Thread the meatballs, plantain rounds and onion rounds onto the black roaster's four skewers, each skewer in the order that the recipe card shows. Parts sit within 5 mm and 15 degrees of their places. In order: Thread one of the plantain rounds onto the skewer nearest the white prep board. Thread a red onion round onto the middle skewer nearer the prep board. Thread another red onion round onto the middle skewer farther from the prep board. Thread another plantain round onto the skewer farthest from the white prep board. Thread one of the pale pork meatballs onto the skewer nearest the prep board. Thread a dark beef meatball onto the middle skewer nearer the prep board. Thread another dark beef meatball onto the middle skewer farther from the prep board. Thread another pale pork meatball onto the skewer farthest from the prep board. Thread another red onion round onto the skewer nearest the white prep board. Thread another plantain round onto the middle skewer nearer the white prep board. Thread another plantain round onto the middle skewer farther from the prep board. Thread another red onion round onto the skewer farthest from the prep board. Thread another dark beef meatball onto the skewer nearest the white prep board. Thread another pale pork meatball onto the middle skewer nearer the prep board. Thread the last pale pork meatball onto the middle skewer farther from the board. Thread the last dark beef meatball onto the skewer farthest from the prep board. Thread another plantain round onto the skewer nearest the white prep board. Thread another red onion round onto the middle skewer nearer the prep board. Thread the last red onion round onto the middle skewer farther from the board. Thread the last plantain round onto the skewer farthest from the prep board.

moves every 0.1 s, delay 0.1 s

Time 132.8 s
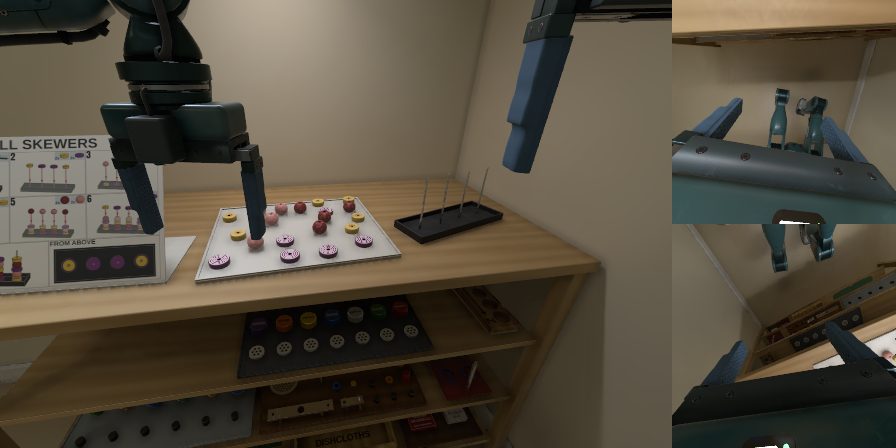C528 R545512293500600500401500510110e597482245 L463537317499600500599501489110e400496279 E506527

hold
R500498500 L500498500
R500492500e500492500 L500492500e500492500
R500484500e500483500 L500483500e500483500
R500477500e500477500 L500476500e500477500
R500472500e498476500 L500472500e501476500
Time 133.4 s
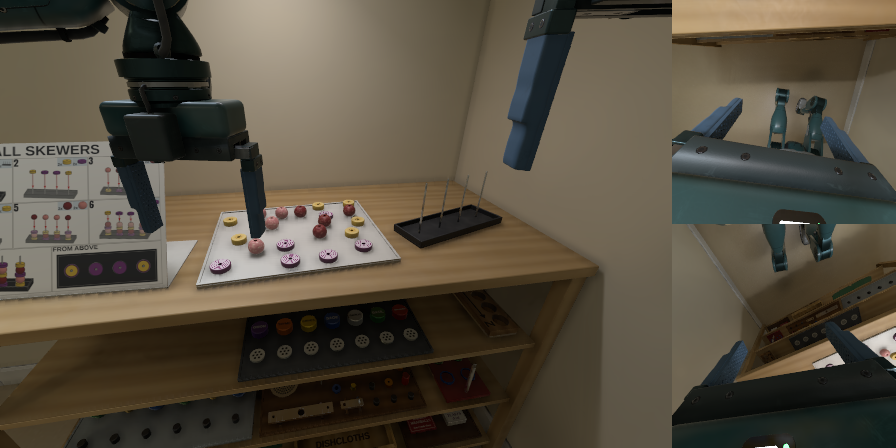C528 R545512293500600500401500510110e597483245 L463537317499600500599501489110e400497279 E506527

R500473500e498477501 L500474500e501477500
R500477500e500478500 L500477500e500478500
R500480500e501479500 L500480500e500479500
R500479500e500478500 L500480500e500478500
R500478500e500478500 L500479500e500478500
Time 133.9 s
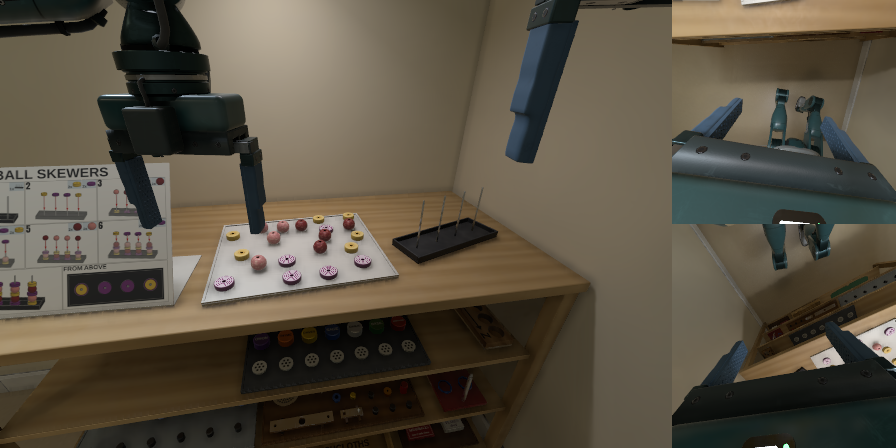C528 R545510293500600500401500510110e597483245 L464536317499600500599501490110e401496279 E506527

R500480500e501478500 L500479500e500478500
R500485500e502479500 L500484500e499480500
R500492500e502488500 L500492500e499488500
L500498500
R500500500
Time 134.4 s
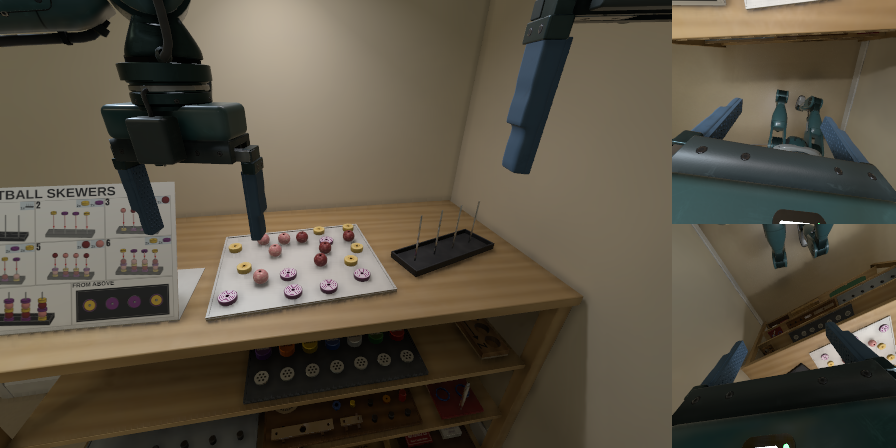C528 R545512293500600500401500510110e597482245 L464538317499600500599501489110e400496279 E506527

hold
L500499500
hold
B502500505
B506499515
B512498529
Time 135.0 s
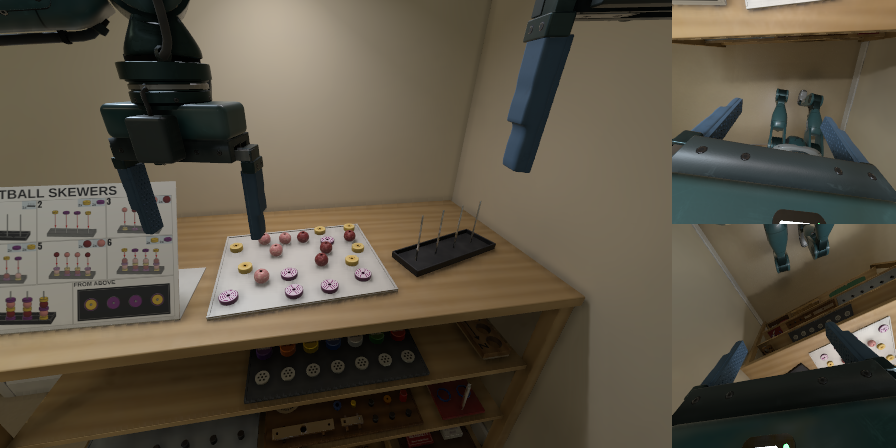C527 R545512293500600500401500510110e597482244 L463537317499600500599501489110e401496279 E506527

B518497542
B523497554
B526497564
B529497571
B532497577
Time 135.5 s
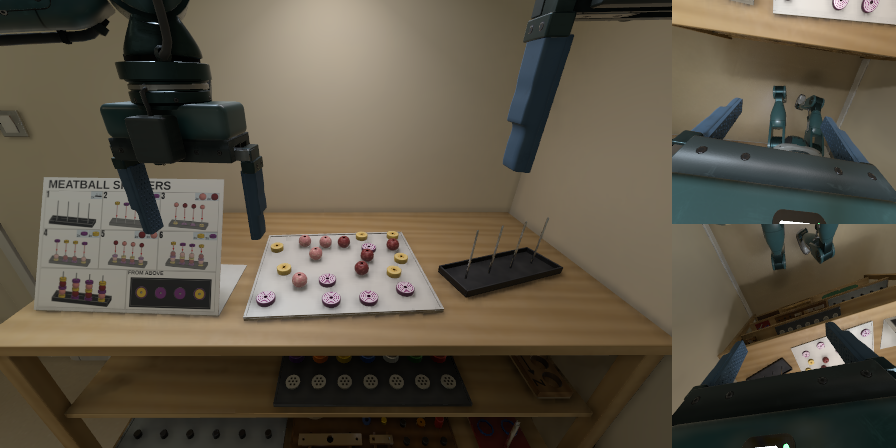C528 R545512293500600500401500510110e597482241 L463537317499600500599501489110e401496280 E506527

B533496579
B532496578
B532497577
B530497572
B527497566
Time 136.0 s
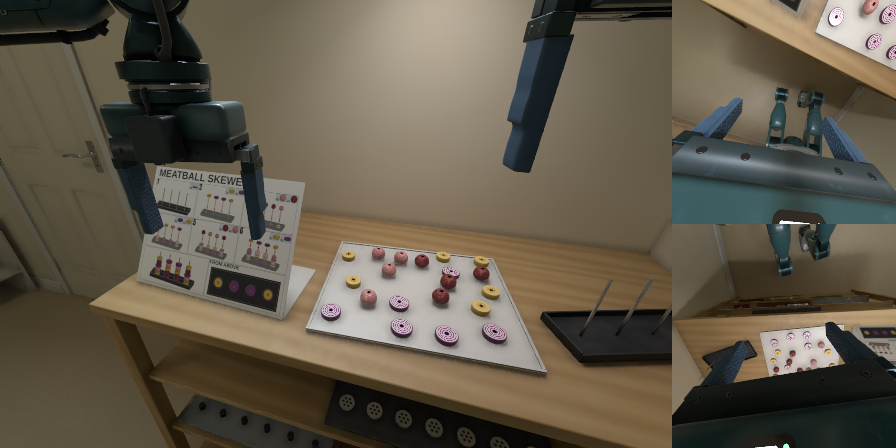C528 R545512293500600500401500510110e597482241 L463537317499600500599501489110e401496280 E506527

B523497557
B519498546
B514498534
B508499520
hold
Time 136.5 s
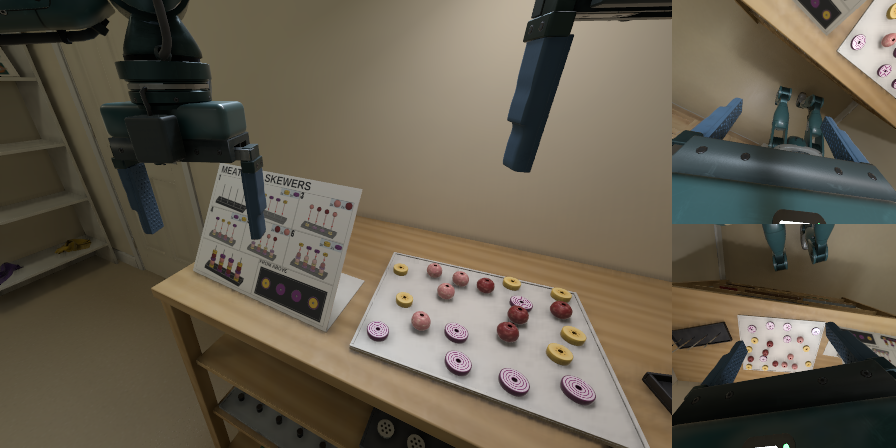C528 R545512293500600499401500510110e597482243 L464537317499600500599501489110e401495279 E506527

hold
hold
hold
hold
hold
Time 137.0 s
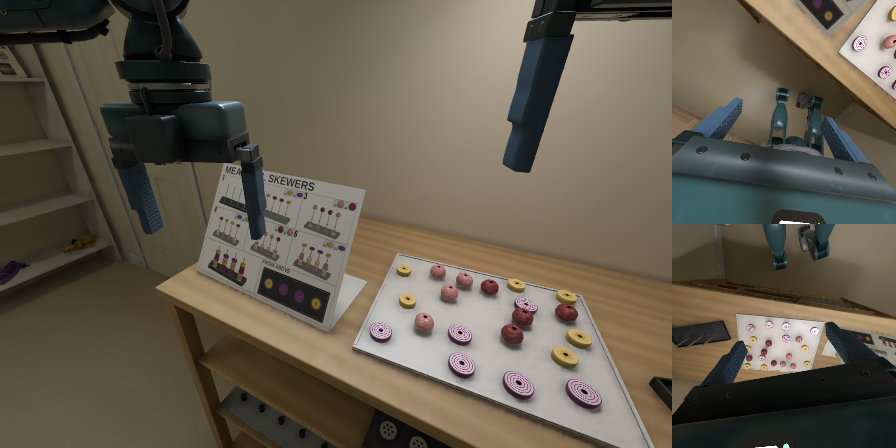C528 R545512293500600500401500510110e597482245 L463537317499600500599501489110e400496279 E506527

hold
E489501
E463503
E429506
E397509
E376510
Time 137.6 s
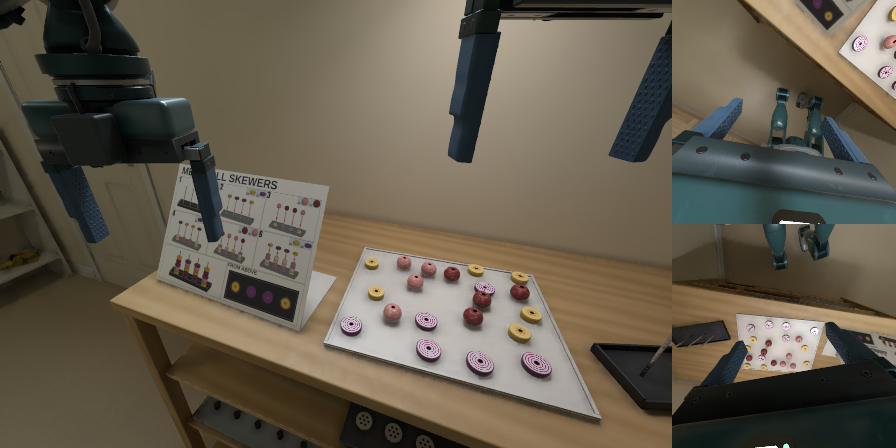C528 R533512299500600500400500494110e593482261 L449537309499600500600501506110e393495261 E496528

E370511
E382510
E410508
hold
hold
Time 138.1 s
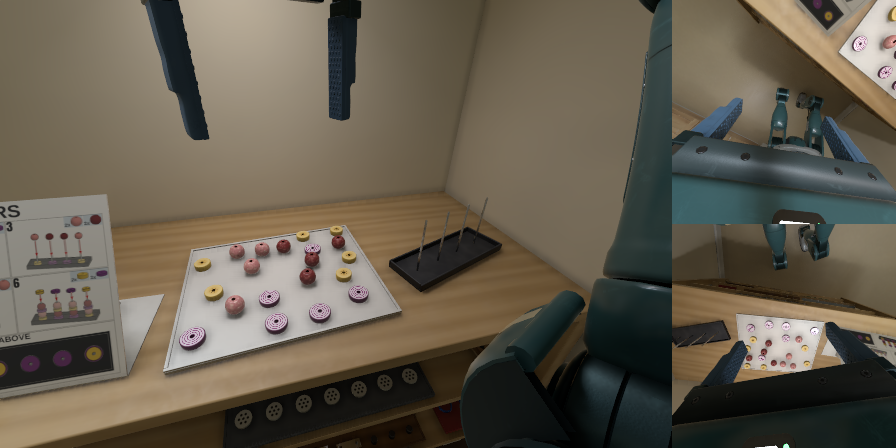C531 R486510306500600499421500439110e557481308 L410536267500600499579501561110e391494196 E462531

hold
hold
hold
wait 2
R498503504500503501460
R497506510500507502460
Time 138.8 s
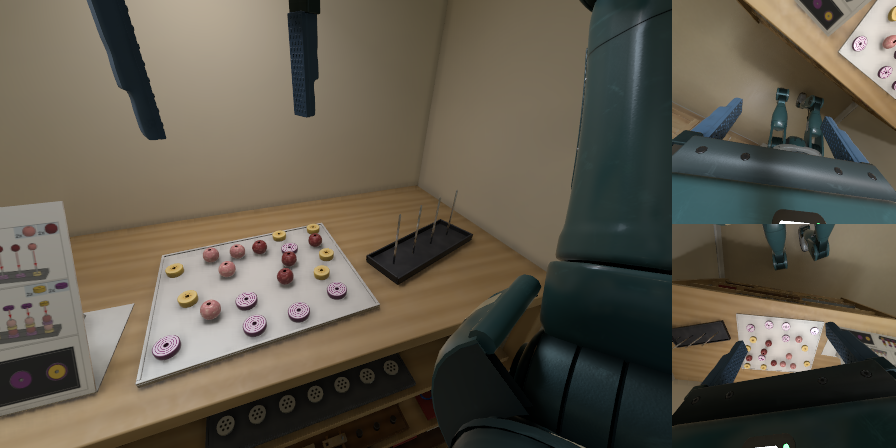C532 R481510305500600500424500435110e552480311 L408536262500600499576501565110e393494190 E459531

R494512518500513503460e502509511
R492516524501519505500e503512514
R490520529501524506500e505513515
R490522531500526507460e506515517
R490524532500527508460e507515516
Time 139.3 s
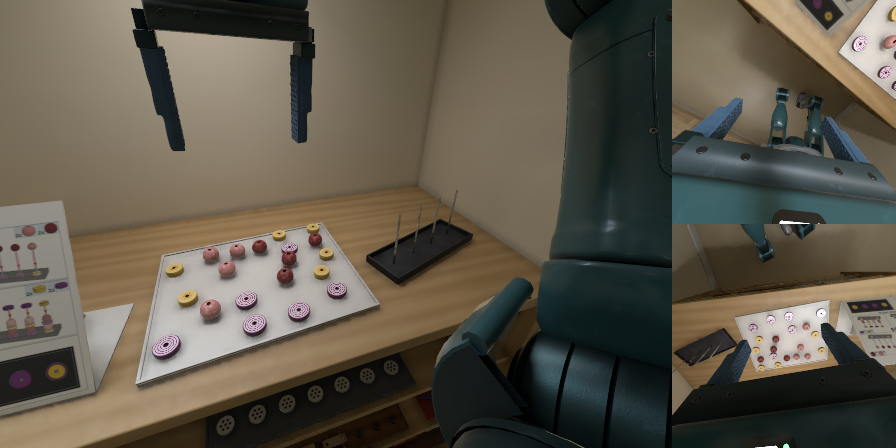C532 R478518317492600501408493461094e554485316 L408536262500600499576501565110e393494190 E459531

R491524531500527508463e507516515
R492524530499527508500e507518515
R493525530499527508500e508517514
R494525530499526508500e508519514
R495525530498526509500e509519513
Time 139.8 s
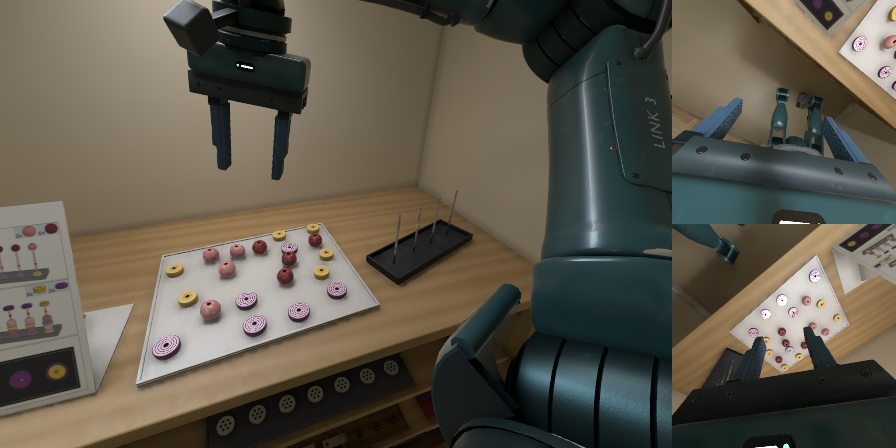C532 R473531333480598507402480509053e557493324 L408536262500600499576501565110e393494190 E459531

R496526529498527509500
R497526528498527509500
R498527527497526509500
R499527527497526510500e510521510
R501527526497526510500
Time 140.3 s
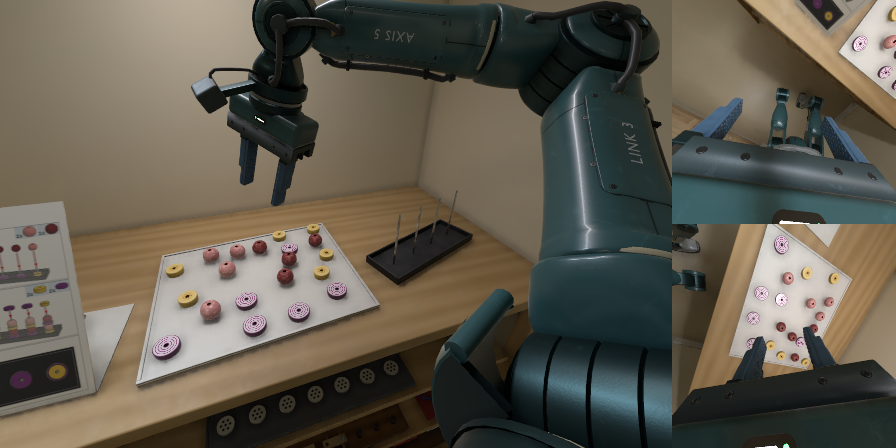C532 R472545348470594514422467554053e561502329 L408536262500600499576501565110e393494190 E459531

R502527525496526510500
R502527523496526511500e511522507
R503527523496526511500e512524507
R505527522495525511500e513521504
R507527521495525512500e514521503
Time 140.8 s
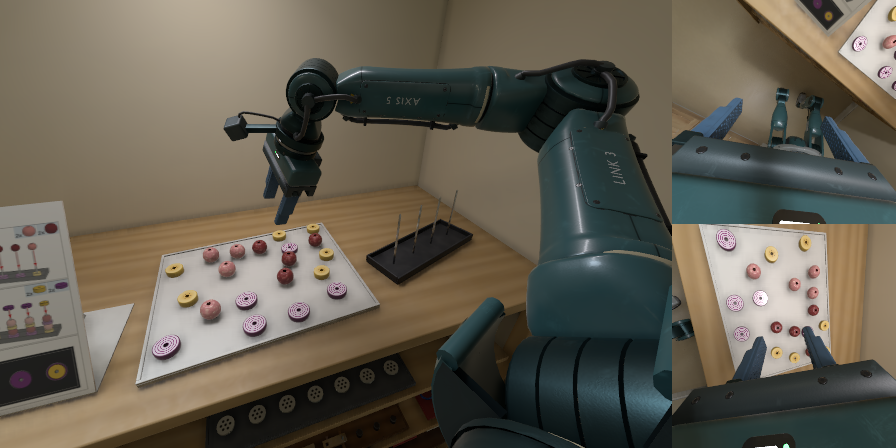C532 R473559360462589524462461584053e567513333 L408536262500600499576501565110e393494190 E459531

R508527519495525512500e515525503
R509527518495525513500e515523501
R510526517494524513500e515522499
R511526515494524513500e517523498
R513526513494523514500e518524496
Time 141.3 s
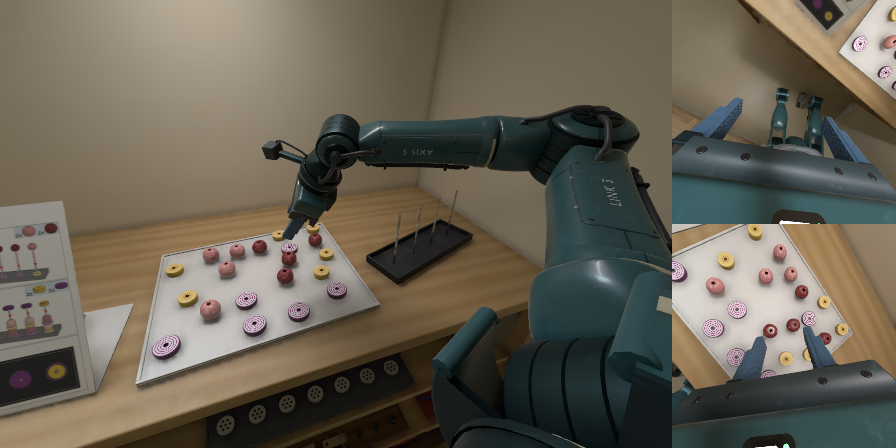C532 R478573370455583534512467594053e574524334 L408536262500600499576501565110e393494190 E459531

R514525512494523515500
R516525511493523515500
R517524509493522515500
R517522506493520515500
R515520504493518514500
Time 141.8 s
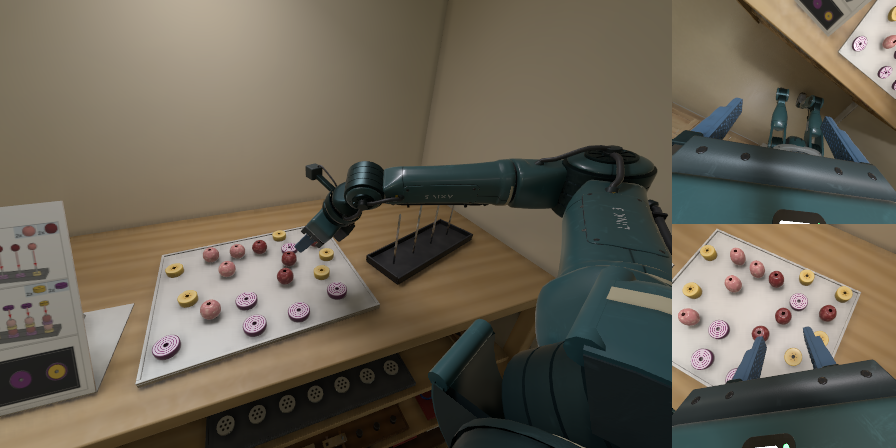C532 R486586376451575545555487583053e583535331 L408536262500600499576501565110e393494190 E459531

R512514502495513510500
R508509501497508506500
R504504500498504503500
hold
R500500500500500500500
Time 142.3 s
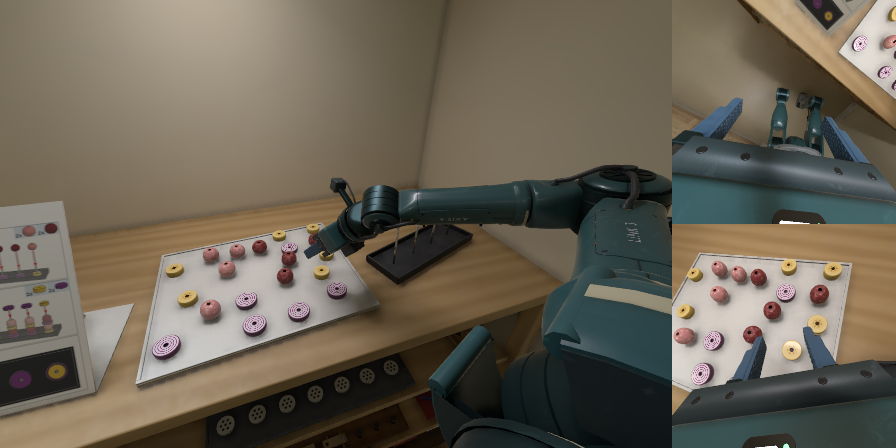C532 R491591377449571549569500572053e589540327 L408536262500600499576501565110e393494190 E459531

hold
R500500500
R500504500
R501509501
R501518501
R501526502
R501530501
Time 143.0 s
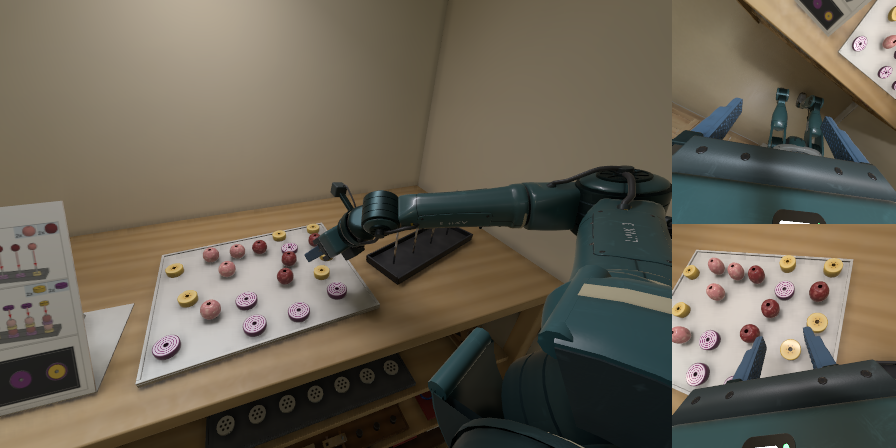C532 R491595377449571549569500572053e589541327 L408536262500600499576501565110e393494190 E459531

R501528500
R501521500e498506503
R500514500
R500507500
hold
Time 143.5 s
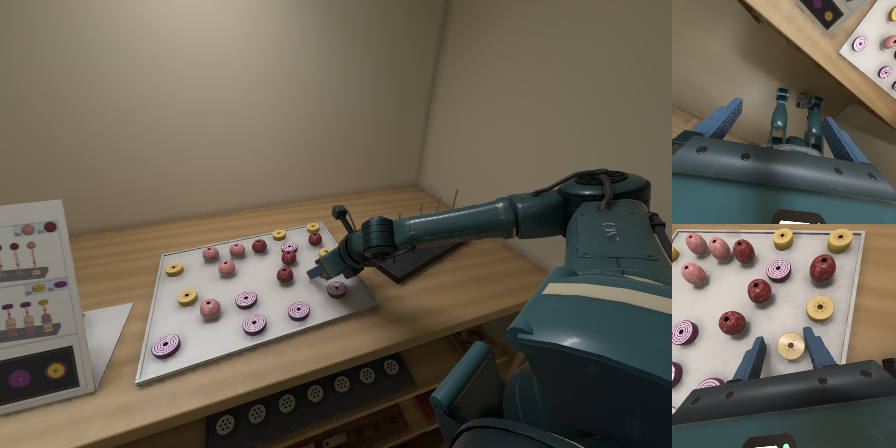C532 R491607378449571549569500572053e586542329 L408535262500600499576501565110e393494190 E459531

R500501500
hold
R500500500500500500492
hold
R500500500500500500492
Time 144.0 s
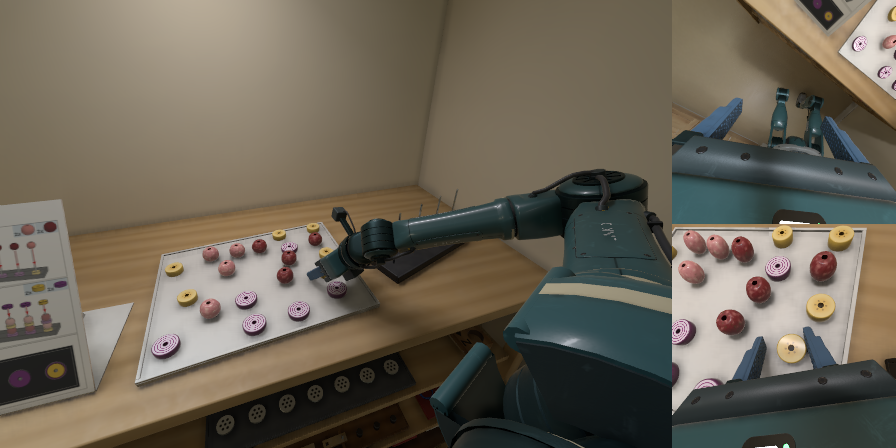C532 R491607378449571549569500572052e586542329 L408535262500600499576501565110e393494190 E459531

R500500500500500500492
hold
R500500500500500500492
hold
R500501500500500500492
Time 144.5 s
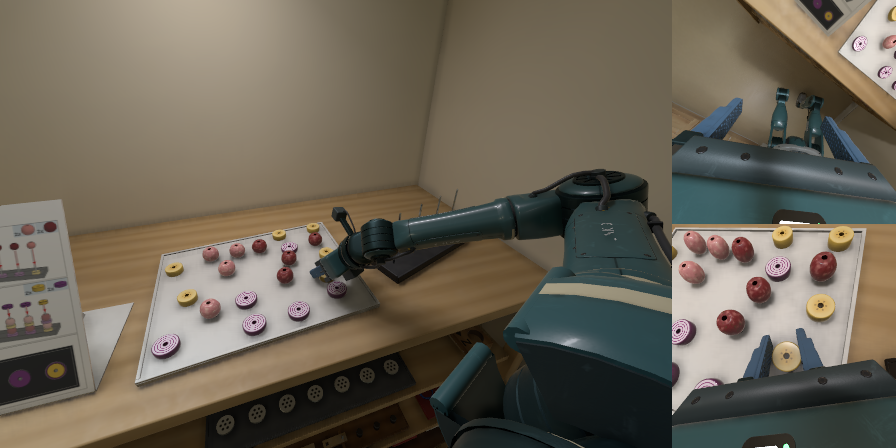C532 R491607378449571549569500572033e586542329 L408535262500600499576501565110e393494190 E459531

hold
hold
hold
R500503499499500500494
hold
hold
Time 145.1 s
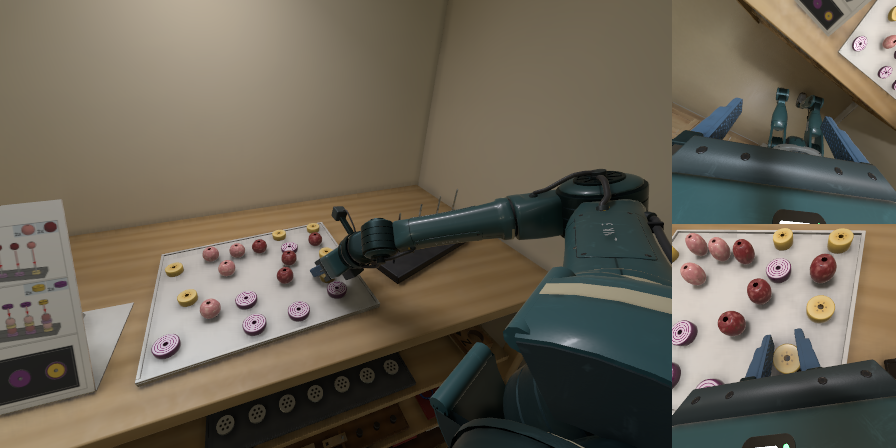C532 R491607378449570549569500572030e586542329 L408535262500600499576501565110e393494190 E459531

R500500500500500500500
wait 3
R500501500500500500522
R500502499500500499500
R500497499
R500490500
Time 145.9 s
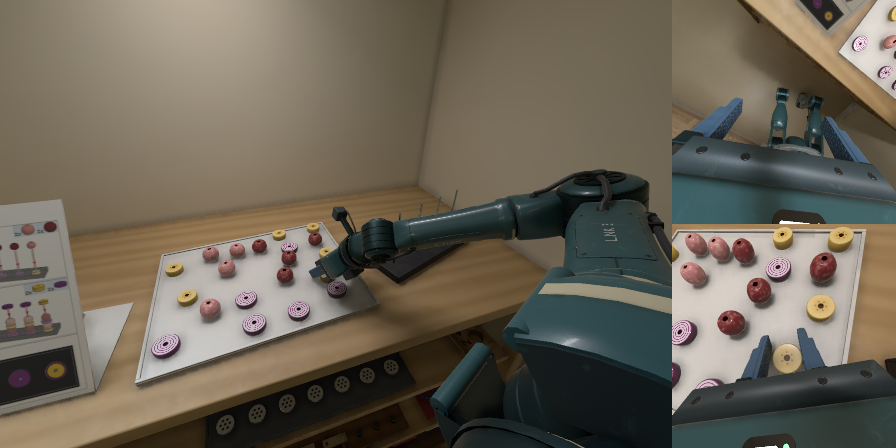C532 R491607378449571549569500572041e586542329 L408535262500600499576501565110e393494190 E459531

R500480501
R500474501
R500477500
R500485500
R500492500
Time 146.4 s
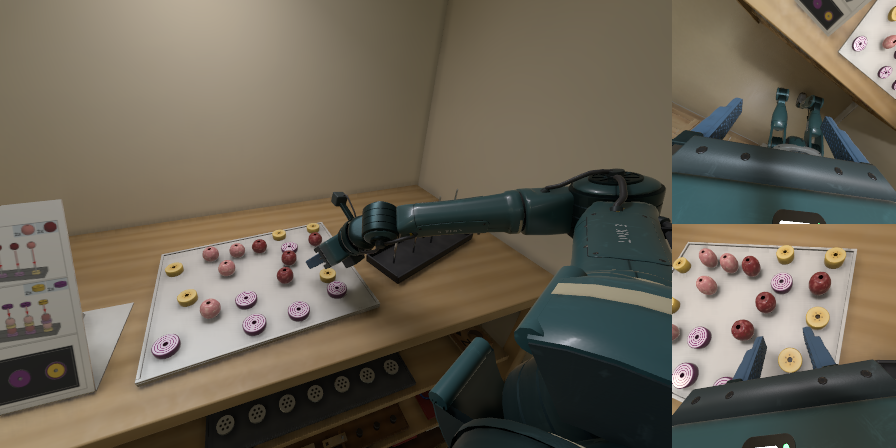C532 R491598378449571549569500572052e588542328 L408535262500600499576501565110e393494190 E459531

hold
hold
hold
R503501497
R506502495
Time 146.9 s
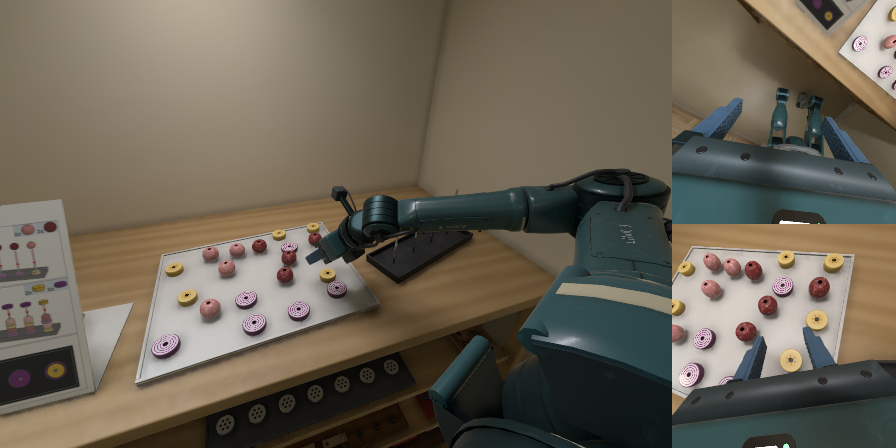C532 R491596378449571549569500572052e589542327 L408535262500600499576501565110e393494190 E459531

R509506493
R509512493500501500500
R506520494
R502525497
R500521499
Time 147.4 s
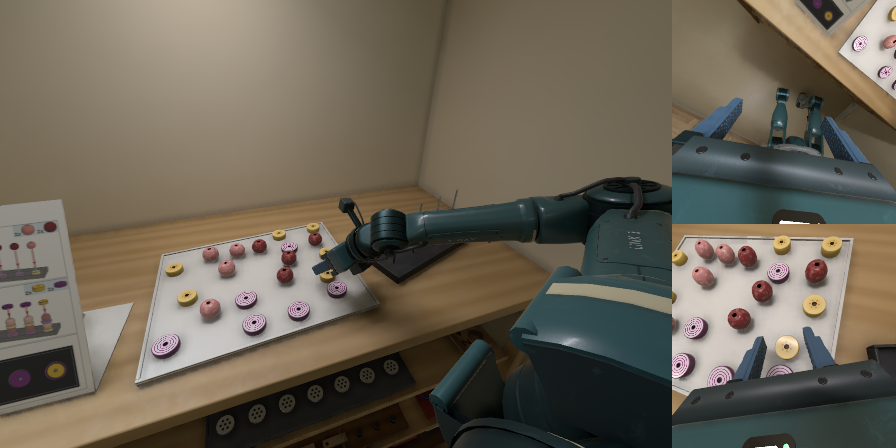C532 R495602375450571550570500572052e592543325 L408535262500600499576501565110e393494190 E459531

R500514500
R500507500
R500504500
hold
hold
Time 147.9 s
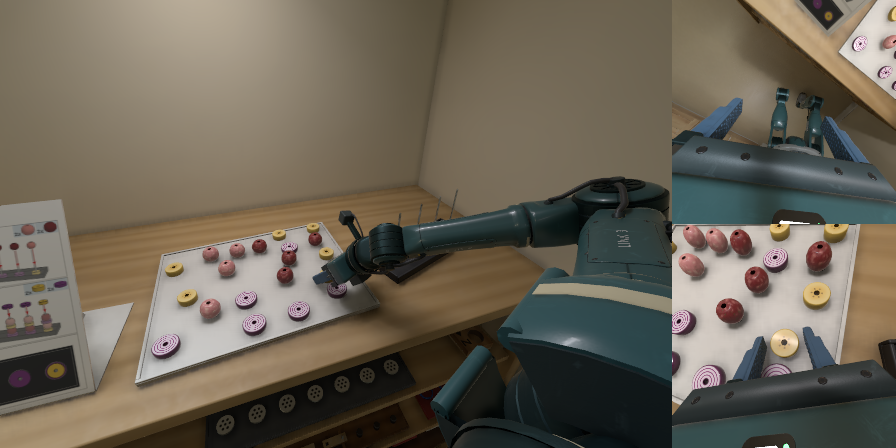C532 R495608375450571550570500571052e590544326 L408535262500600499576501565110e393494190 E459531

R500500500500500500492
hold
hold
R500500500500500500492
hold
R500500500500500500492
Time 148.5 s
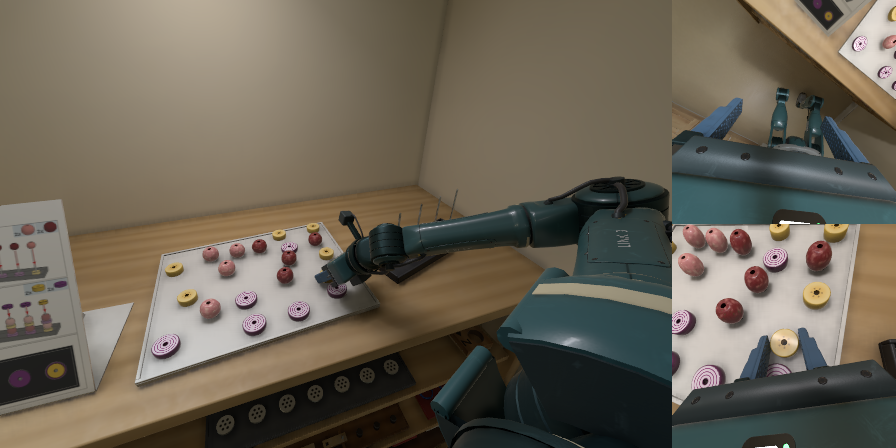C532 R495608375450571550570500571038e590544326 L408535262500600499576501565110e393494190 E459531

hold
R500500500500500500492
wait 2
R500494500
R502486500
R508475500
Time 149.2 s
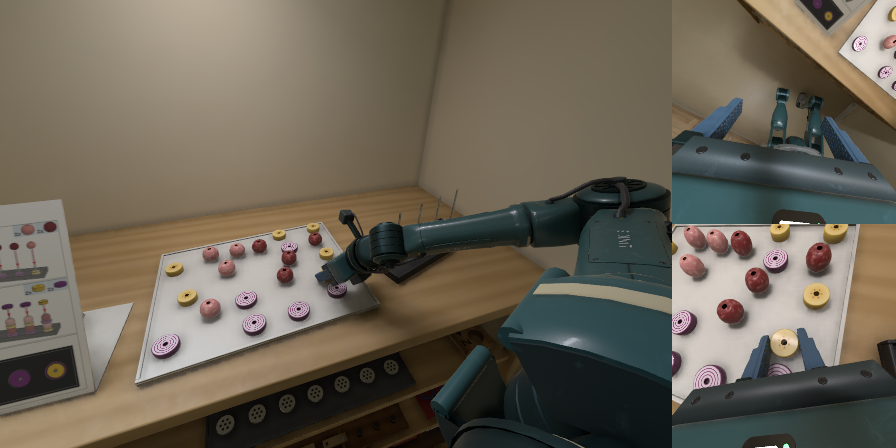C532 R495606375450571550570500572037e590544326 L408535262500600499576501565110e393494190 E459531

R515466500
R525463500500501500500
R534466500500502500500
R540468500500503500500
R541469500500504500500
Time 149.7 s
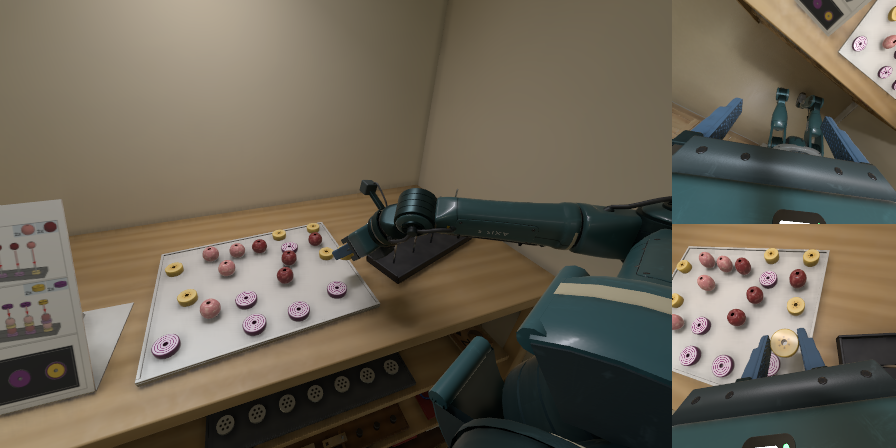C532 R507590374451571550571500570037e600546315 L408535262500600499576501565110e393494190 E459531

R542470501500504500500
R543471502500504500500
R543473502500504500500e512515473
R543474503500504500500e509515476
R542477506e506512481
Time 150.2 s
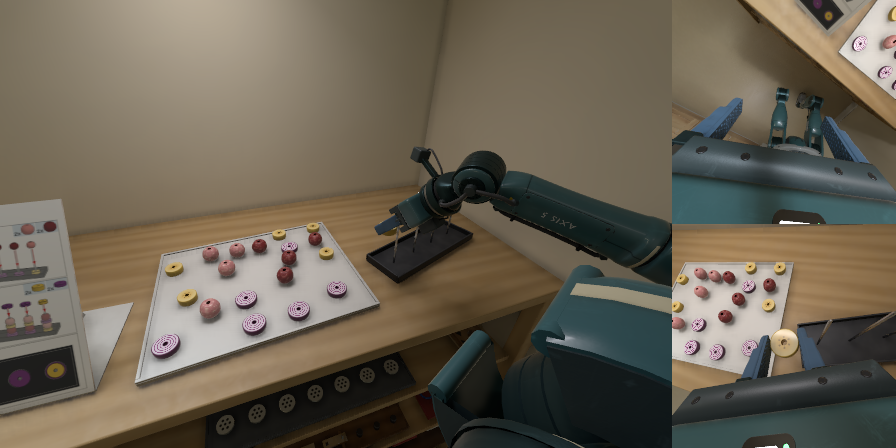C532 R529574374454571554576500565037e610553299 L408535262500600499576501565110e393493190 E459531

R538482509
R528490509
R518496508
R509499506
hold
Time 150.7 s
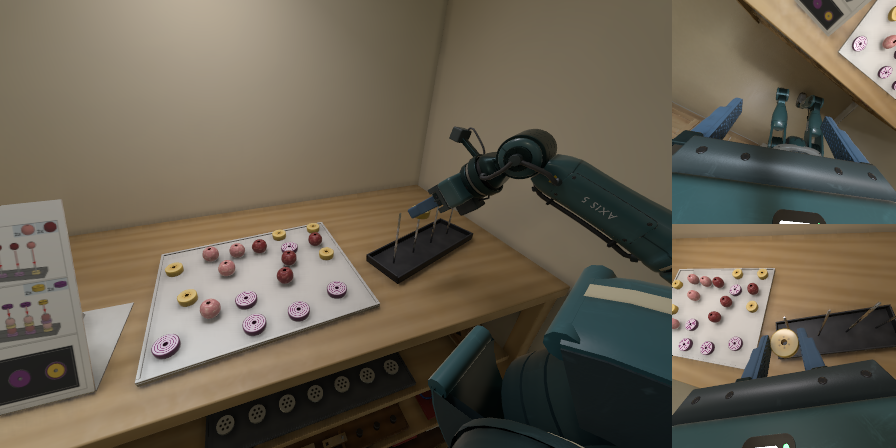C532 R544568377454571554576500564037e612557292 L408535262500600499576501565110e393494190 E459531

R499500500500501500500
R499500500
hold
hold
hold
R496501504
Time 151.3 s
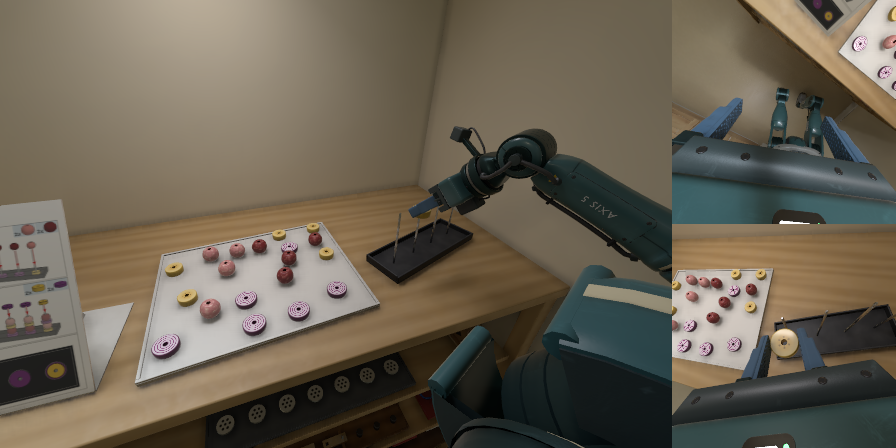C532 R544568378455571554577500564037e612557292 L408535262500600499576501565110e393494190 E459531

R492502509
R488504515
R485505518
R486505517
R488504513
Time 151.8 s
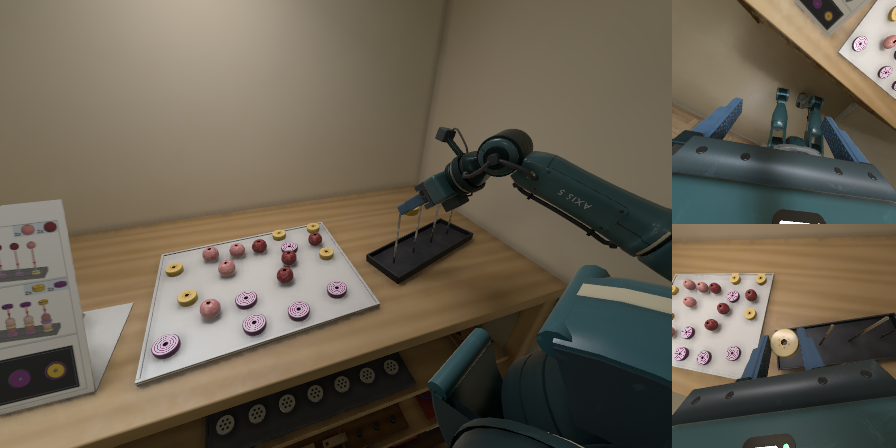C532 R539570384455571554577501564037e610554298 L408535262500600499576501565110e393494190 E459531

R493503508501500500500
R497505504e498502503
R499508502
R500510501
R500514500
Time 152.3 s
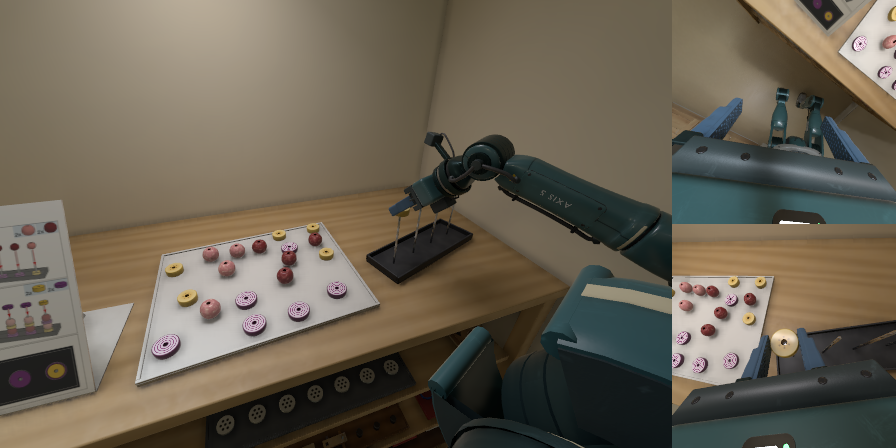C532 R536573388455570555577500564037e608553302 L408535262500600499576501565110e393494190 E459531

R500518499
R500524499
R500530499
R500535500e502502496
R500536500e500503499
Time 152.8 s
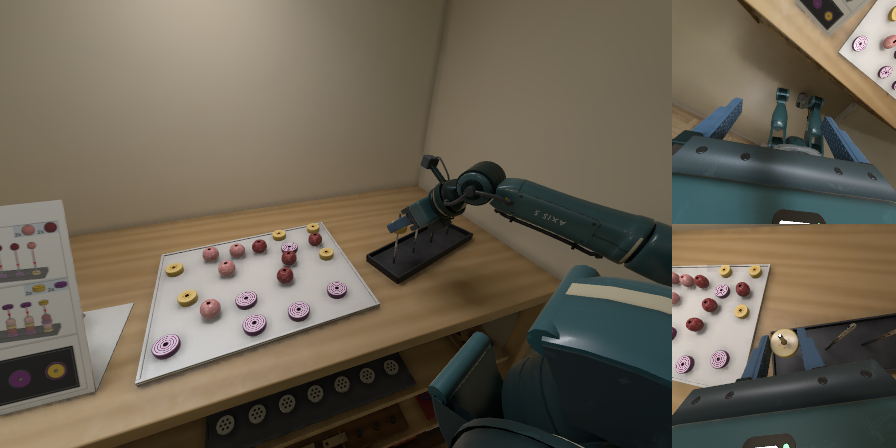C532 R536585387455571555577500564037e609552300 L408535262500600499576501565110e393494190 E459531

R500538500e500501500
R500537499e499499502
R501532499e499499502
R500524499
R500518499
